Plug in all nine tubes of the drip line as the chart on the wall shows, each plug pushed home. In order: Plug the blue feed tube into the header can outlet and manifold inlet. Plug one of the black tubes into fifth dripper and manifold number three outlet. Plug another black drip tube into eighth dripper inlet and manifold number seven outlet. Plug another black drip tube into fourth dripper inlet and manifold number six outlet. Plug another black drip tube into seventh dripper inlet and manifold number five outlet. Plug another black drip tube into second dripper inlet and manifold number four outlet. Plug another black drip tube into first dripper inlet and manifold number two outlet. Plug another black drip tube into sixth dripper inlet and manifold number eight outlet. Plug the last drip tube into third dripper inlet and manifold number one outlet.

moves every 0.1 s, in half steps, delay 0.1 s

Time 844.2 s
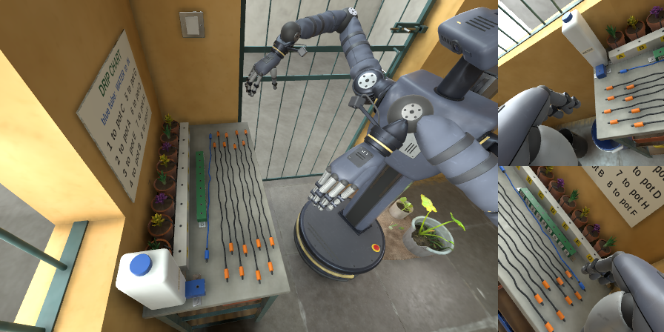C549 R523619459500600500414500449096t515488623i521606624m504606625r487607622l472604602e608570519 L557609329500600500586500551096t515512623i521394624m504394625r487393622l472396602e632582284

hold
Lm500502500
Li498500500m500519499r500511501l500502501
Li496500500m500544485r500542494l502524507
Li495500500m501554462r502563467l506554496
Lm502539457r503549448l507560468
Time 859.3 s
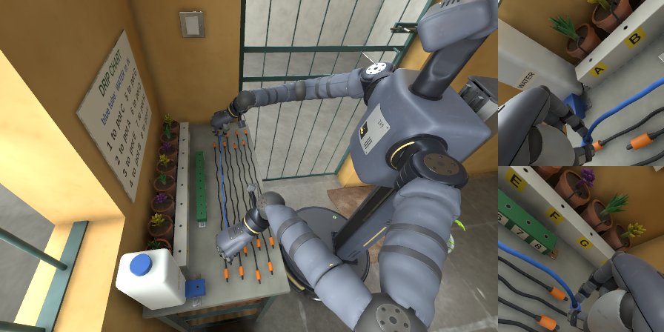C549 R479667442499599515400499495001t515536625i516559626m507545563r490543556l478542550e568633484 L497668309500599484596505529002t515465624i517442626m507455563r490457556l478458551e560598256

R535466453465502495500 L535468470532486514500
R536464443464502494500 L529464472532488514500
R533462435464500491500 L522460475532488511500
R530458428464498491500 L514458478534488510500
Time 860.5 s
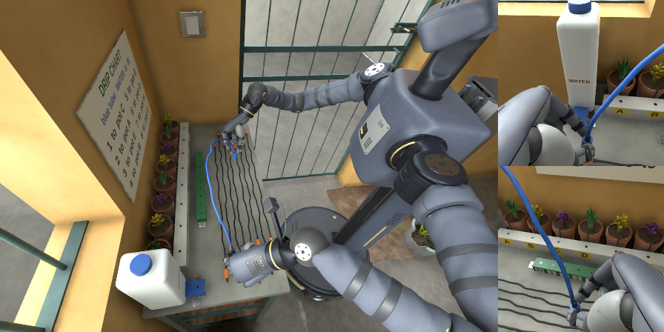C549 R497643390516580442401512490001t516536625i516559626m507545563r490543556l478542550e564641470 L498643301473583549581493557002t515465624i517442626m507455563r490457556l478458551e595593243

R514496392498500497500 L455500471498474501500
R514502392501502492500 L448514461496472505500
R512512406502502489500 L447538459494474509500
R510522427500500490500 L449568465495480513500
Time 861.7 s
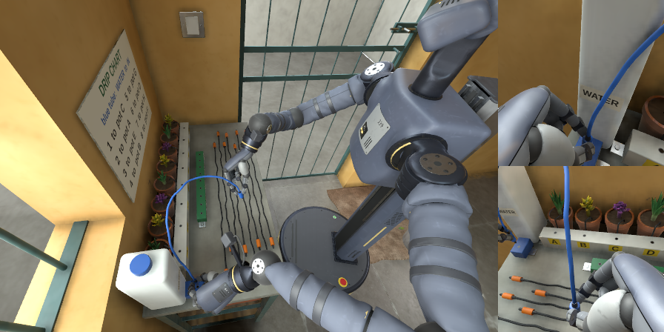C549 R502650354523576439403521490001t516536625i516559626m507545563r490543556l478542550e558643445 L475666289451578538563501578001t516464624i520442626m507455563r490457556l478458551e575598248

Lt506488496i495514494
Li500514495
R500500500
hold
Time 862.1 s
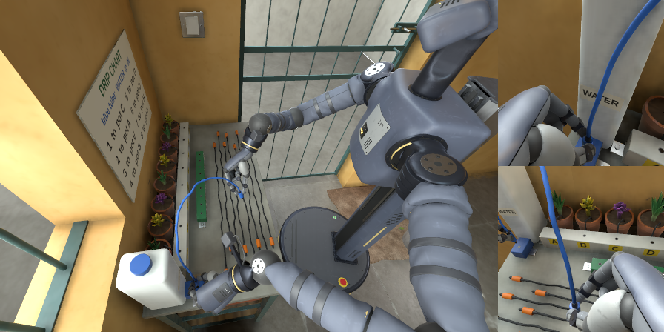C549 R502649354523576439403521490001t516536625i516559626m507545563r490543556l478542550e558643445 L475666289451578538563501578002t517465624i516442626m507455562r490457556l478458551e575598248

hold
Rt500515495
Lt500486495i502513495m500500501
hold
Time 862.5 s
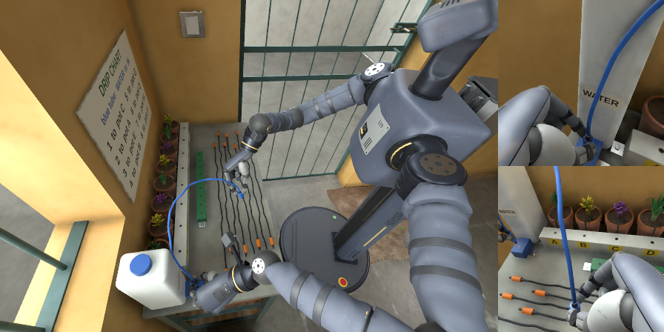C549 R502650354523576439403521490001t516536625i516559626m507545563r490543556l478542550e558643445 L475666289451578538563501578001t518465624i516442626m507455562r490457556l478458551e575598248

hold
L502516503487500506500
L506530508476500512500
L503524508483500510500t501486495i503516494
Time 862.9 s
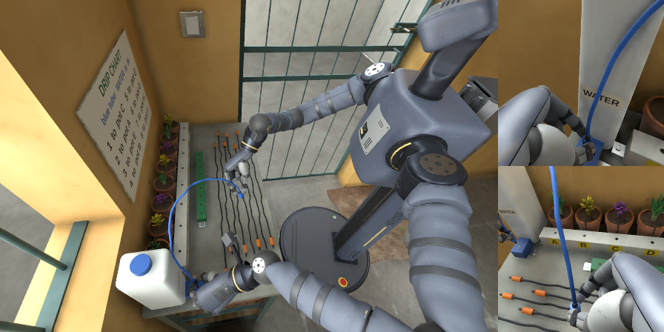C549 R502649354523576439403521490001t515536625i516559626m507545563r490543556l478542550e558643445 L475667289450579535563505578001t517464624i516441626m507455563r490457556l478458551e574599249

L498510501t500487496i502514495
L497504495
L498504494
L500506497
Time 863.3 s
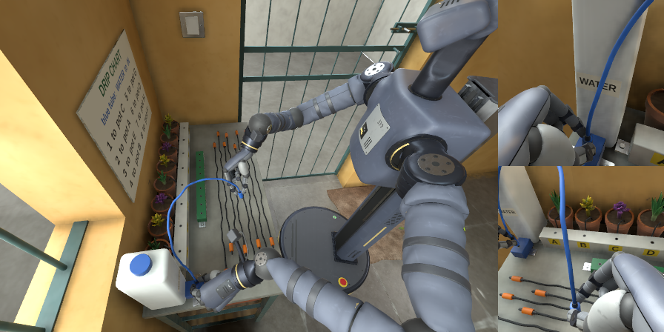C549 R502650354523576439403521490001t515536625i516559626m507545563r490543556l478542550e558643445 L475670289446579529562514577001t516465624i516441626m507455563r490457556l478458551e572601250

L500508500
L500508500
Lt500485495i503515495
Lt500483493i503518493
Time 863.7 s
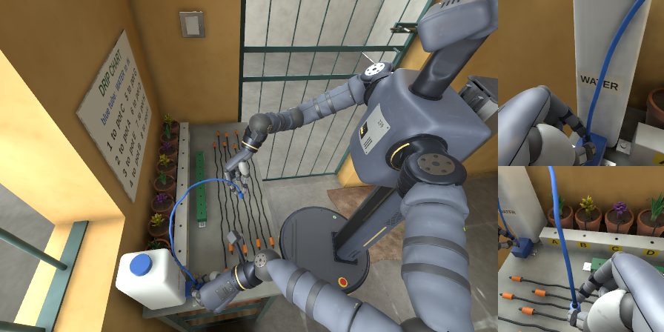C549 R502649354523576439403521490001t515536625i516559626m507545563r490543556l478542550e558643445 L475671289446579529562514577001t517464624i516441626m507455563r490457556l478458551e572601250

Lt500480492i504521491
Lt500478490i504525489
Lt501474488i504529486
L502506499t501473488i502530485
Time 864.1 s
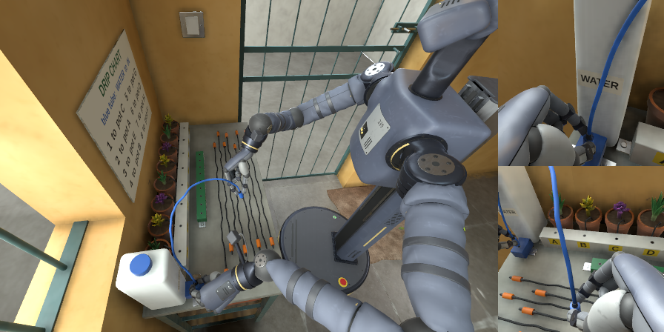C549 R502649354523576439403521490001t515536625i516559626m507545563r490543556l478542550e558643445 L475672289446579529562514577000t517463623i519441626m507455563r490457556l478458551e572601250

L502510499
L502518499
L502526499
L502532499
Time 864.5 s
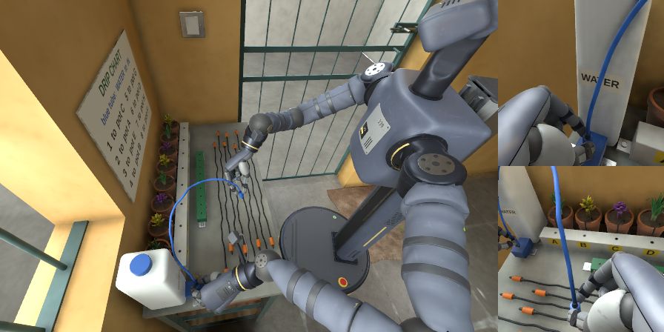C549 R502649354523576439403521490001t515536625i516559626m507545563r490543556l478542550e558643445 L475672289446579529562514577000t517463623i517441626m507455563r490457556l478458551e572601250

L502536499
L503542498
L502542499
L493520507
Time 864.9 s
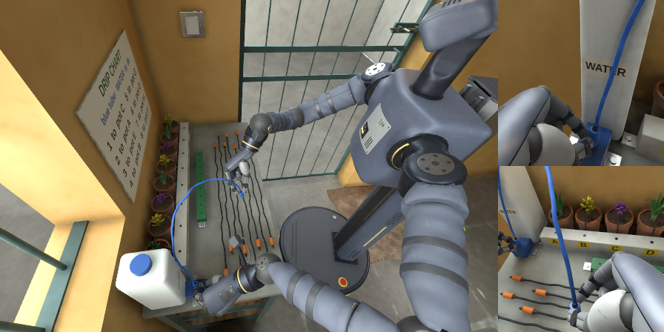C549 R502649354523576439403521490001t515536625i516559626m507545563r490543556l478542550e558643445 L476677288446579529562514577000t517457621i517448624m507455563r490457556l478458551e571603251

R497500502 L494514509t501484493i504521490
L491500509t498504504i499495502m499502512r500503510l501503509
L491484509
R496502501 L491476509t498502503
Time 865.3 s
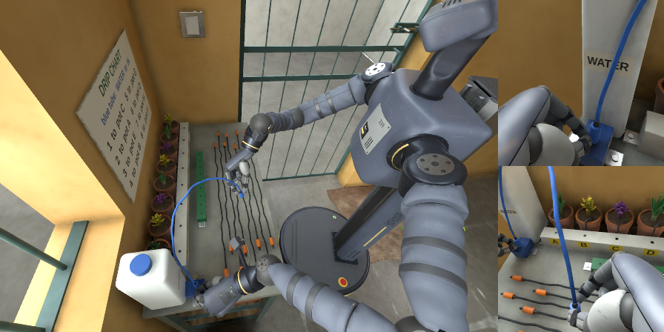C549 R502649354523576439403521490001t515536625i516559626m507545563r490543556l478542550e558643445 L476677288446579529562514577000t516456622i516446625m506456566r490458558l478459553e571603251

L494478509t502497499i501507498m500499502
R501500502 L497486507t505484493i503519492m500500497r500499498l500499498
Lt507474487i506529486r500500497l501500497
L496496505t507475487i506527486m500500497r500500497l501500497
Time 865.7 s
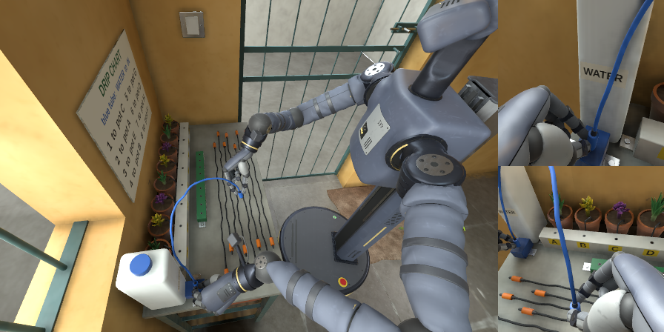C549 R501649354523576439403521490001t515536625i516559626m507545563r490543556l478542550e558643445 L475674288446579529562514577000t512457623i516445625m506457573r490460565l479461559e572602250

Lt506480491i504521490m501500497r500500497l501500497
R498500501 Lm501500497r500500497
Lt506486494i503516493m500500497r500500497l500500498
Lt506492497i502511496m500500497r500499498l500499498
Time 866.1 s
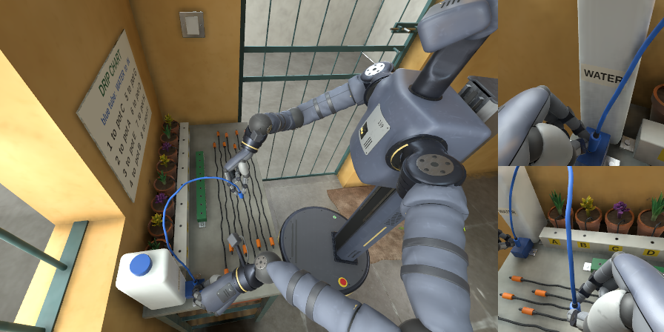C549 R502650354523576439403521490001t515536625i516559626m507545563r490543556l478542550e558643445 L475673288446579529562514577000t511454622i517448624m507457569r490460561l479461555e572602250

Lt505497499i501505498m500499498l500499499
Lt505498500i500504499m500500501r500499501l500499501
Li500505498m500500502r500500502l500500502
Lm500500503
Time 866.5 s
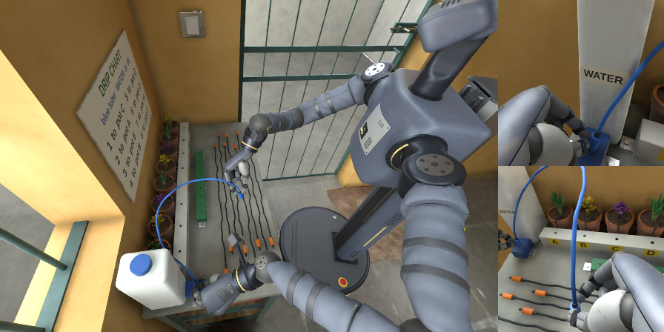C549 R502649354523576439403521490001t515536625i516559626m507545563r490543556l478542550e558643445 L475673288446579529562514577000t512457623i517447625m507456567r490459560l479460554e572602250

Lt503498500i500503499r500500502l500500502
L501502502t503501500i500500501m500500502r500500502l500501502
L502504499t502507501i499494501m500500502r500500502l500501503
Lt503511501i499491500m500500504r500500502
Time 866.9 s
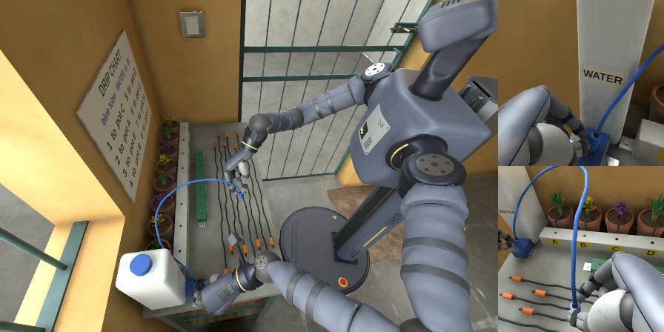C549 R502649354523576439403521490001t515536625i516559626m507545563r490543556l478542550e558643445 L475673288446579529562514577000t512458624i516446625m507456570r490459562l478460557e572602250

L502500499t502510500i499491499r500500502
L500496500t501507500i499495500r500500502l501500501
L500492500502500499500t500503500
L496482501515500494500t500501500
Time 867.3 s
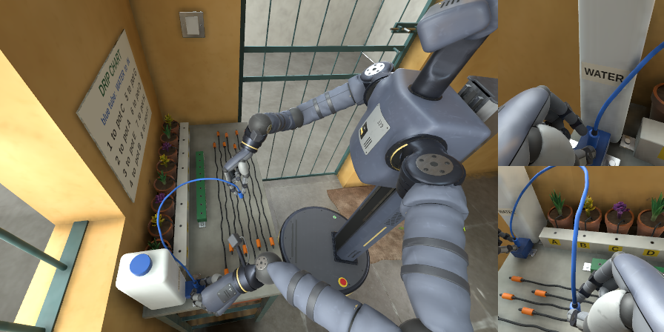C549 R501649354523576439403521490001t515536625i516559626m507545563r490543556l478542550e558643445 L475674288446579529562514577007t515469624i515437625m507456574r490459565l479461559e572602250

L492474503527500490500
L492480503520500493500
hold
hold
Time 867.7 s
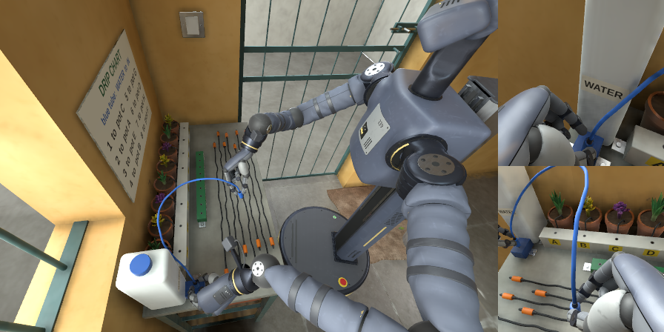C549 R502649354523576439403521490001t515536625i516559626m507545563r490543556l478542550e558643445 L474669289450577540562500578008t515469624i515437626m507456574r490459565l479461559e574600249

hold
L500498503t500496500i501506500
L496498505e494496502
L496498505i501506500e492496503
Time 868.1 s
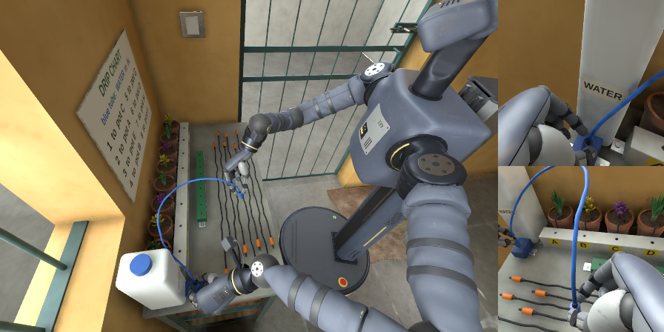C549 R501649354523576439403521490001t515536625i516559626m507545563r490543556l478542550e558643445 L474669289450577540562500578004t515468624i516440626m507456574r490459565l479461559e574600249

Lt500497501i501506500e494494502
Lt500497501i501506500
Lt500496500i501506499
L504502499t500497499
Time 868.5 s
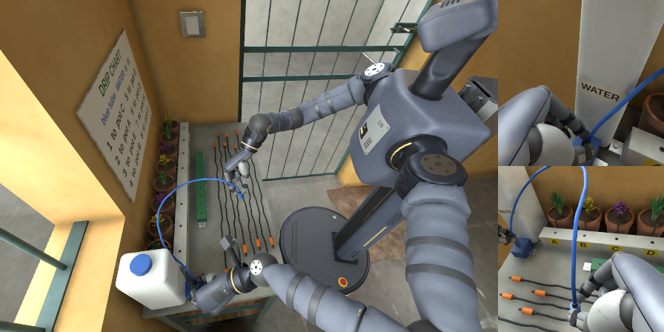C549 R501650354523576439403521490001t515536625i516559626m507545563r490543556l478542550e558643445 L474669290450577540562500578000t515465625i517445626m507456574r490459565l479461559e573599249

L507506495t501485495i502515494m500500499r500500499l500500499
L505514497t502475490i504526488m500500497r500500497l500500497
L503522498t503468485i506532483
L503530498m500500497r500500497l501500497
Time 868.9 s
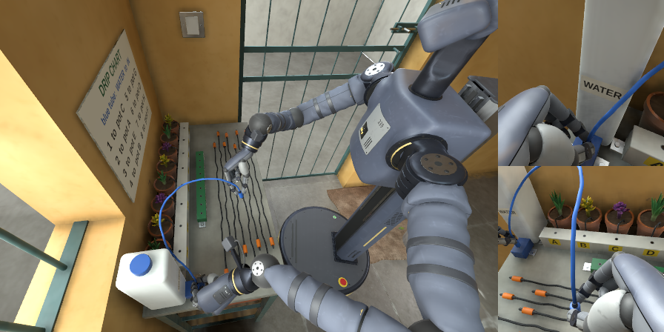C549 R502649354523576439403521490001t515536625i516559626m507545563r490543556l478542550e558643445 L474670289449576540563501578000t515463625i517447626m507456572r490459563l479461557e574599249

L504538495m500500497r500500497
L504546495499500496500m500500497l501499498
L504552495m500500497r500500497l500500498
L506552498m500500497l500500498
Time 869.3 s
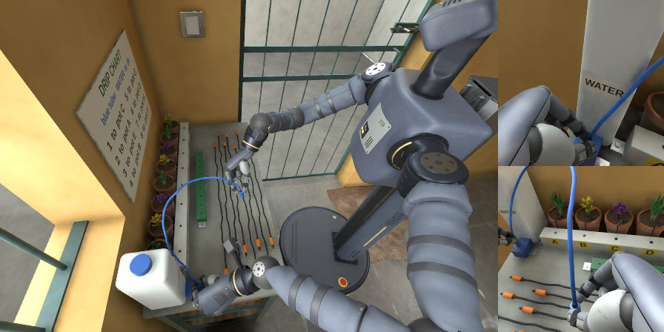C549 R502649354523576439403521490001t515536625i516559626m507545563r490543556l478542550e558643445 L474671289448575540562502578000t518463624i517447626m507456569r490459561l479461555e573599249

L507546500t501469486m500500497r500499497l500500498
L506530501
L501512502m500499497r499499498l500499499
L499496506
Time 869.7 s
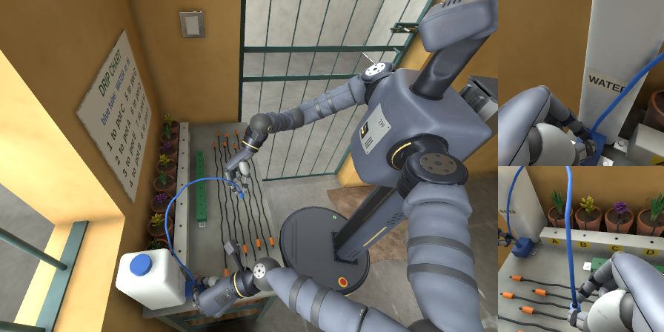C549 R502649354523576439403521490001t515536625i516559626m507545563r490543556l478542550e558643445 L475672288449576540562501578000t518462624i517447626m507456565r491459557l479460552e574600249

L499490506
L499490506r500499499l500499499
hold
Lt501476489i505527487
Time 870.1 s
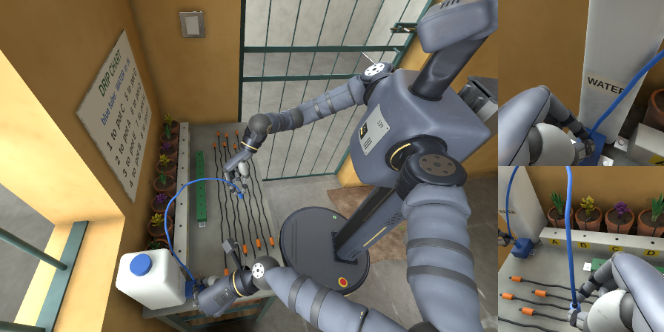C549 R501649354523576439403521490001t515536625i516559626m507545563r490543556l478542550e558643445 L475671288450577540562500578000t517461624i516447626m507455563r490458556l478459551e574599249

Lt500481492i504522490m500500501r500500501l500500501
L498494504t500484494i504519492m500500502
L500498503t499490496i502512495m500501504r500501502
L500502500t498500499i500500499m500500506r500502506l501503503
L502502499t498507500i499491500m500500506r500501505l500501504
R500498500502502499500 L502498499t498508500i499490499m500500506l500501504
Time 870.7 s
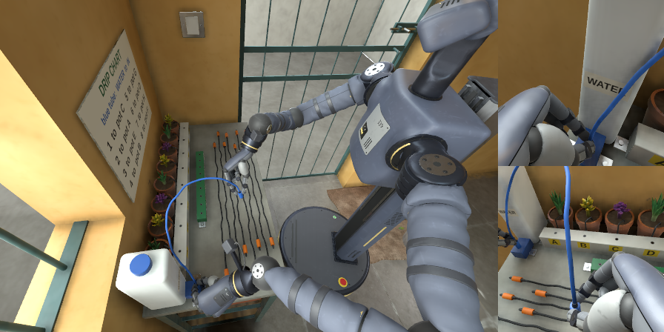C549 R501649354523576439403521490001t515536625i516559626m507545563r490543556l478542550e558643445 L475671288450577540563500578000t516463624i516445626m507456568r490460561l478461554e574599249

R496492501502508496500 L505484497t499507500i499490499m500501504r500500502
R487486499502516496500 L511466492i500496500m499501503r500500502l501500502
R469492498504522492500 L523450484501504502500t500501500r500500502
R452502495509526489500e469460478 L532440475502510503500m500500501r500500502l501500502
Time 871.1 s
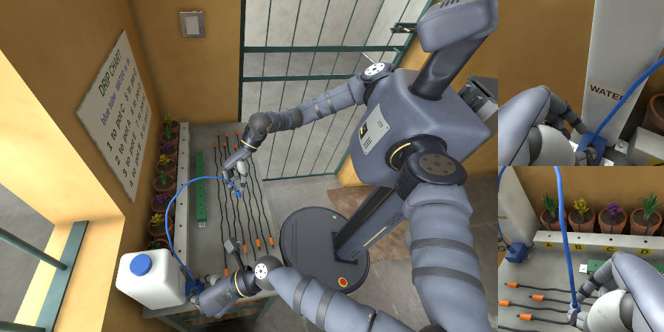C549 R499648354520576439403524498001t515536625i516559626m507545563r490543556l478542550e557642443 L477666287450577540563500578009t515470624i516436625m506457574r490459564l478461557e577598248

R441512493510530490500e462444485 L536432475505514504500r500500502l500500502
R437520493511532495500t501518493i503482493e465442485 L538430481505518504500
R438524495510530503500t502521492i504479492e471448484 L534436503506520505500
R441528496510530510500t502524490i504476490e477454482 L530448528506520505500
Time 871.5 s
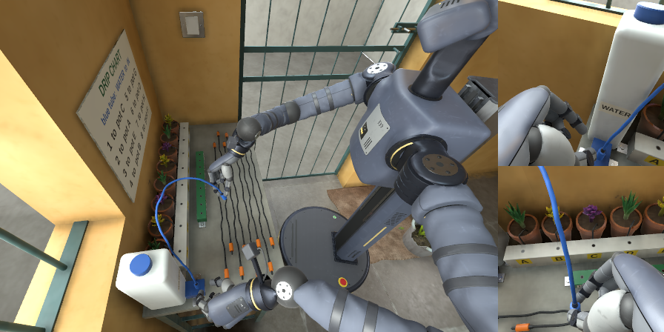C549 R486651352512580441407529521001t515536624i516559626m507545563r490543556l478542550e549632439 L485651283453574548571500570009t515470624i516436625m506456574r490459566l478461559e592594243

R445534495508530511500t502527489i504473488e481458477 L521464554506520505500
R449540494509530513500t504529487i502471485e486466470 L512482570508520504500
R460544496507528517500t507530486i502470484e492480474 L505494573507518503500
R472542495503524522500t510529486e498492484 L501500570505518504500
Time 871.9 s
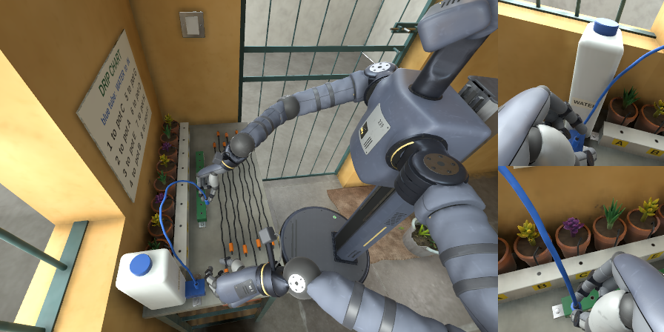C549 R473659351491584446412519544000t510538624i518558626m507545563r490543556l478542550e545623434 L489645296458570558581499559009t515470624i516436625m506456574r490459566l478461559e597593243

R484538499500518527500t511526488i504473487e501502494 L499502562506518505500
R494532499498512528500t510519493i502481492e503508500 L501504550505516504500
R500524500498506521500t510514496i502486495e504512502 L501504536504512502500
R502514499499502513500t506515495i502486495e504512502 L501502522504510502500
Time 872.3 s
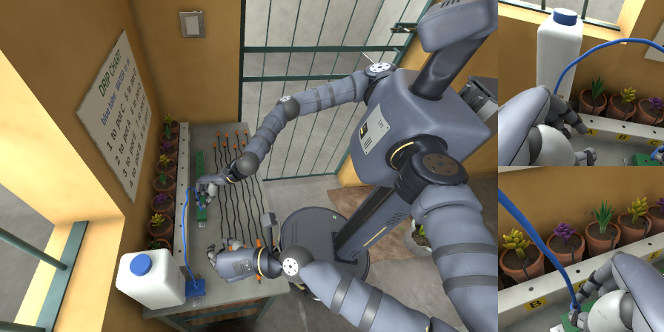C549 R469667351469580449416502554001t515536624i516558626m507545563r490543556l478542550e545622432 L489645308464566566587500548009t515470624i516436625m506456574r490459566l478461559e592594243

Rt503516495e503506500
R500502500500500503500t501516495
L500498500
hold
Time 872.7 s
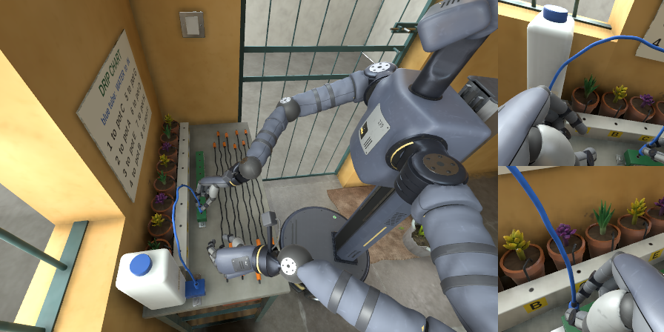C549 R469668351465578448416499554001t518536625i516559626m507545563r490543556l478542550e546624432 L489645310466565568589500546009t515470624i516436625m506456574r490459566l478461559e591594244

hold
hold
Rt500516495
hold
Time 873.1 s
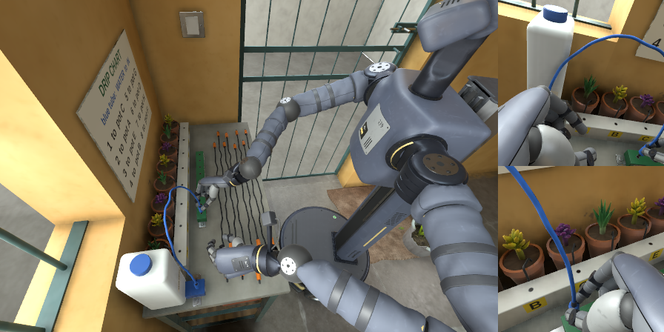C549 R469668351465578448416499554001t518536625i516559626m507545563r490543556l478542550e546624432 L489645310466565568589500546009t515470624i516436625m506456574r490459566l478461559e591594244

hold
hold
hold
R504506499503500505500
R506512498507500510500
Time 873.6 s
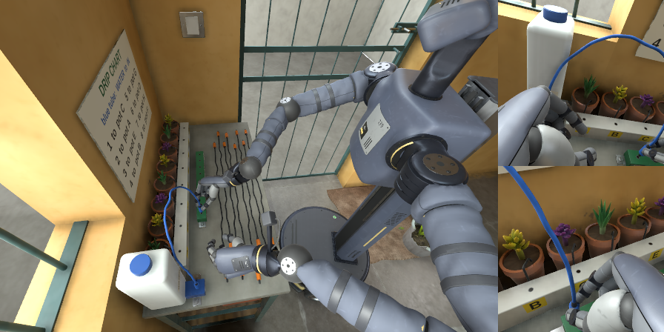C549 R469668351465578448416499554001t517536625i516559626m507545563r490543556l478542550e546624432 L489645310466565568589500546009t515470624i516436625m506456574r490459566l478461559e591594244

R503512498506500508500
R498508501t500515494
R496506505
R496506505
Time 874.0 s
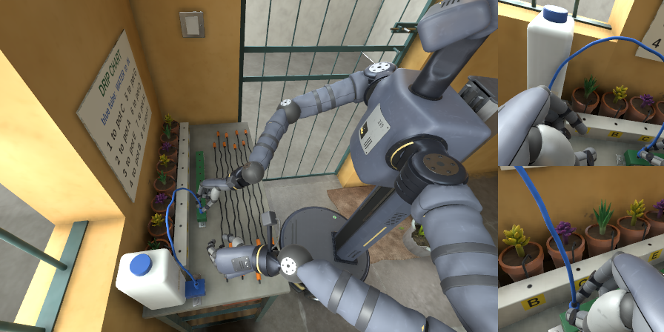C549 R470671350462578451416493554001t517536625i516559626m507545563r490543556l478542550e547626431 L489645310466565568589500546009t515470624i516436625m506456574r490459566l478461559e591594244

R498508504
R500508500
hold
Rt499518494i503482493
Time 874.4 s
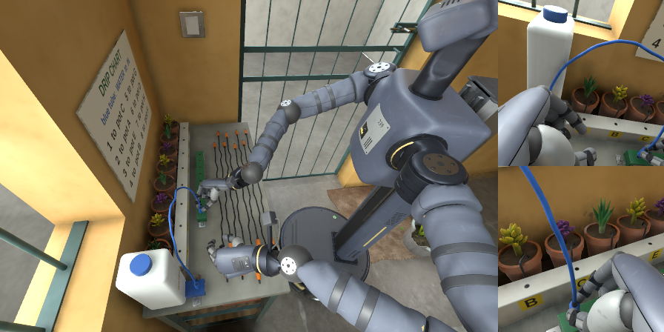C549 R469672351461578451416493554001t516536624i516559626m507545563r490543556l478542550e547626431 L489645310466565568589500546009t515470624i516436625m506456574r490459566l478461559e591594244

Rt500521492i504479491
Rt501524491i505476490
Rt501528488i505472487
R500508500t502531486i506470485
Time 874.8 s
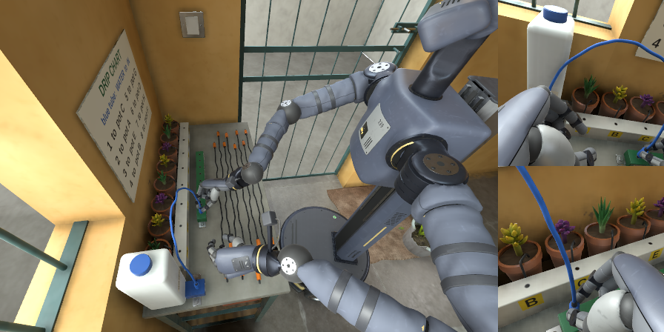C549 R469672351461578451416492554001t516536624i516559626m507545563r490543556l478542550e547626431 L489645310466565568589500546009t515470624i516436625m506456574r490459566l478461559e591594244

R500512500
R501518502
R501524502502500499500t501530486
R501528502 L498502501
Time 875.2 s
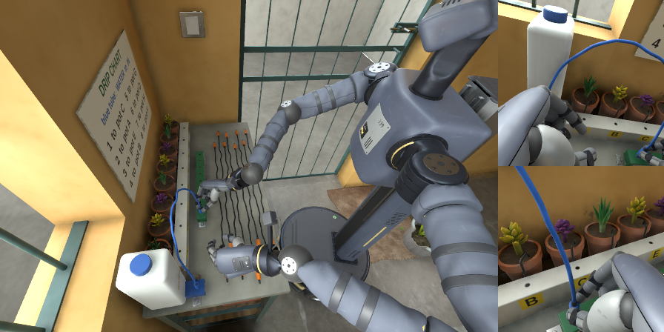C549 R469673351461578451416492554000t516537624i516559626m507545563r490543556l478542550e547627431 L489645310466565568589500546009t515470624i516436625m506456574r490459566l478461559e591594244

R501534502
R500540503 L497502500500500500500
R500540503t501529486e503508493
R498522494t504522489i505477488
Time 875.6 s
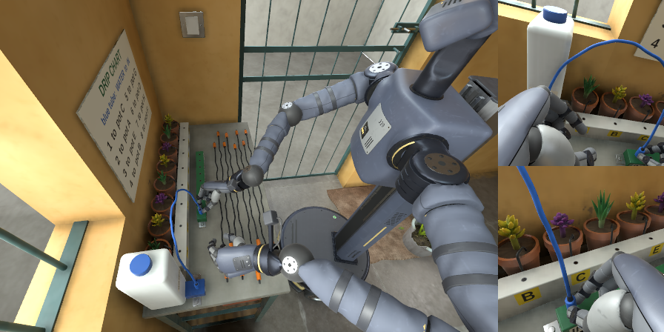C549 R469675351461578451416492554000t517539624i516558625m507545563r490543556l478542550e548629431 L490645310465565568589500546009t515470624i516436625m506456574r490459566l478461559e591594244

R499512491t505519491i504479489
R499498491t505520490i505477488
R496486491t502497503i500500502m500498512r500497510l501498509
R496478491
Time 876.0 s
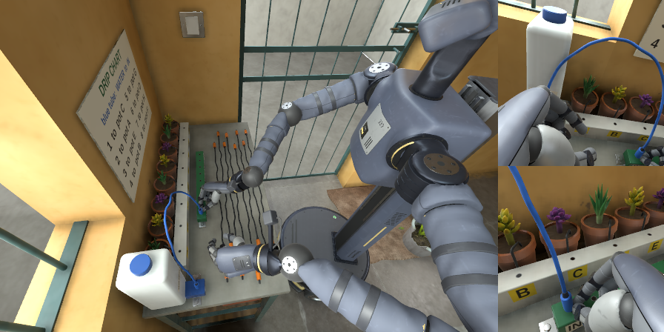C549 R470677352461579452416492554000t513545621i517552624m507545563r490543556l478542550e548628431 L489645310465565568589500546009t515470624i516436625m506456574r490459566l478461559e591594244

R500476490t504499502i500501500
R501484492t505505498i501492496m500501501r500500501l500500501
Rt505506498i502490496m500500498r500501498l500500498
Rt505509497i502487496m500500497
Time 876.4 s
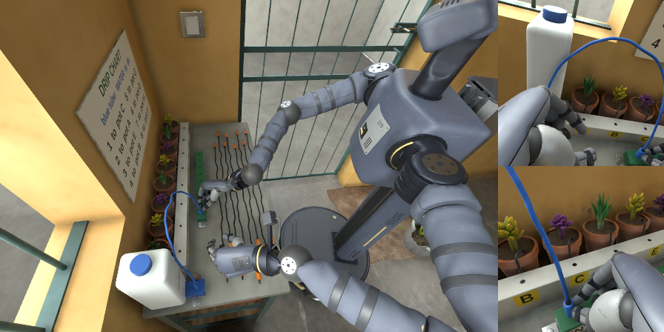C549 R469674352462579452416492554000t511542624i516555626m507543574r490540565l479539559e547627431 L489645310465565568589500546009t515470624i516436625m506456574r490459566l478461559e591594244

Ri502488497m500500497r500501498l500500498
Rt504507499i501491498m500500497r500500498
Rm500500499
hold
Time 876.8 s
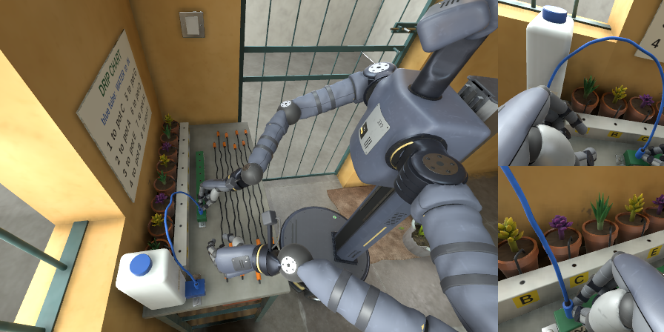C549 R469674352461579452416492554000t511543624i516553626m507544570r490541562l478539557e547627431 L489645310465565568589500546009t515470624i516436625m506456574r490459566l478461559e591594244

Rt503504498i501495498
R501502494t501501500i500499500
R500504497t500499500i500501500
Rt500497500i500502500
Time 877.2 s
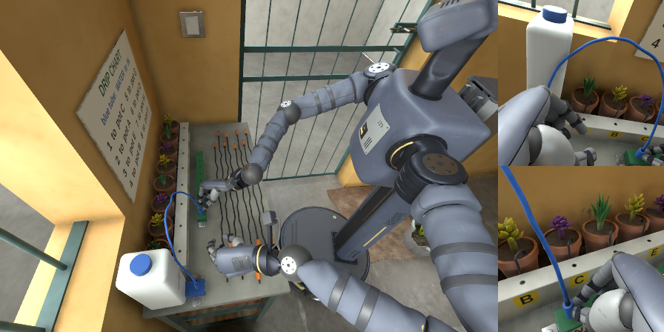C549 R469674352461579452416492554000t511542624i516554626m507544570r490541562l478539556e547627431 L489645310465565568589500546009t515470624i516436625m506456574r490459566l478461559e591594244

Rt500496500i499503500
R500498497t501494500i499506500r500500501
R500492497497500500500t503488501i499510499m500500502r500500502l500500502
R497480495491500494500t505488500
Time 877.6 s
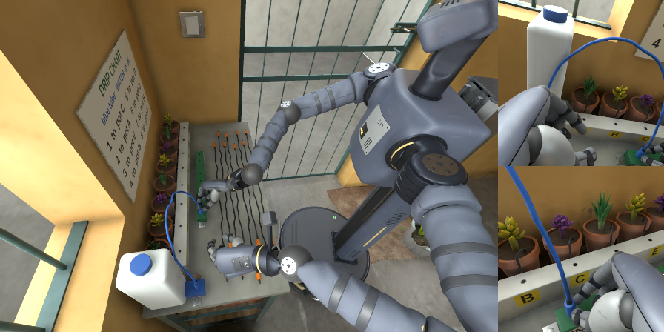C549 R469674352462579451416493554000t511537624i516559626m507544570r490540562l478539556e547627431 L489645310465565568589500546009t515470624i516436625m506456574r490459566l478461559e591594244

R495476493488500489500t504493500i500503499m500500502r500500502
R498484497t502499500i500499500m500500502r500500502l501500501
Rt500502500l501500501
hold
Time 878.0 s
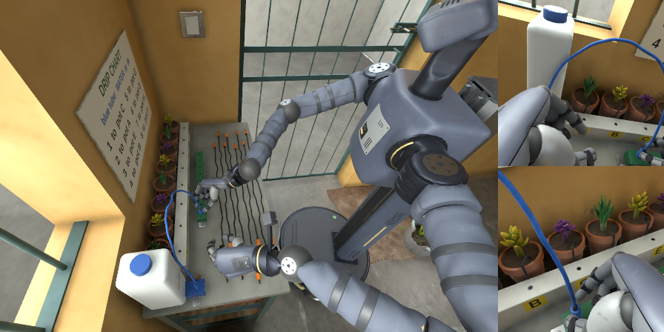C549 R469670350465577447416500554010t515529624i515564625m507543573r490540565l478539558e547626432 L489645310465565568589500546009t515470624i516436625m506456574r490459566l478461559e591594244

Rr500500501
Rt500504500i500495500
R499500498
R497502500i501495500
Rt500503500i501495500
R500500500t500503500i501495500
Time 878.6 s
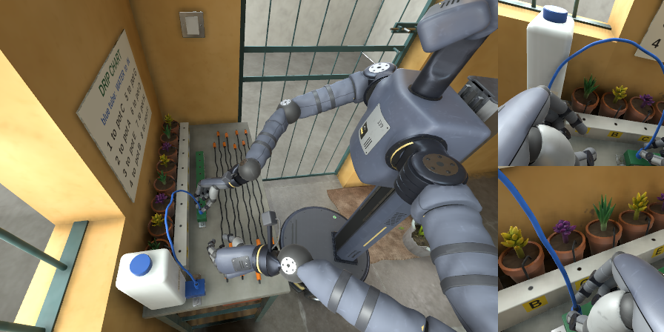C549 R468671350465577447416500554002t515534624i516558626m507544574r490540566l479539559e547626432 L489645310465565568589500546009t515470624i516436625m506456574r490459566l478461559e591594244

Rt500503500i500495500
Rt500504501i500499500
R501504502t500507498i501491497
R502508503t502519493i504479491m500500498r500500497l500500498
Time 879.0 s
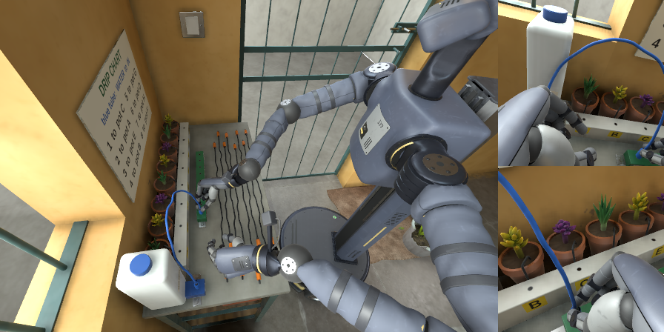C549 R468670350465577447416500554000t515536625i516555626m507544574r490540566l479539559e547626432 L489645310465565568589500546009t515470624i516436625m506456574r490459566l478461559e591594244

R502516503t503529487i506469485m500500497e501500502
R502524503t503530486i506468484m500500497r500500497l501500497
R502532503m500500497r500500497
R502540503i506469483m500500497l501501498
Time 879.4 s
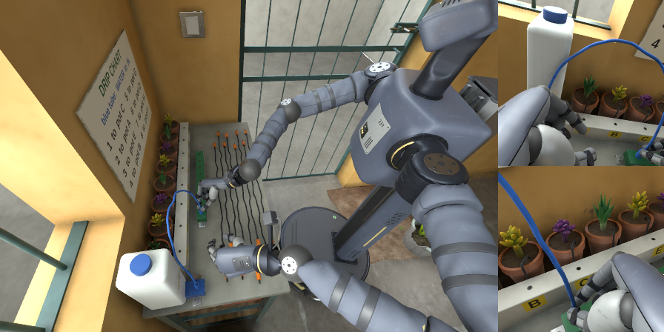C549 R469671351465576446416499554000t516537625i517553626m507544571r490540563l479539557e547626432 L489645310465565568589500546009t515470624i516436625m506456574r490459566l478461559e591594244

R500546503m500500497r500500497l500500498
R501550502m500500497l500500498
R504544499m500500497r500501497l500500498
R502538499
